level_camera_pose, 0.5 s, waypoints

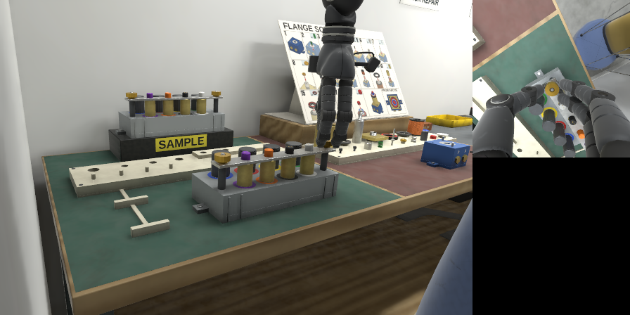R 191 143 676, 0 100 -1, -4 -1 -100, 26, tips 0 -25 177, 15 24 178, -15 23 178. Base. Camera 268, 1 28 96, 100 -4 0
R548536419500600499496499400026t500500500i500500500m500500500 B500500500

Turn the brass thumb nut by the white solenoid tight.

R547536419500600500579500438025t500501500i500499500
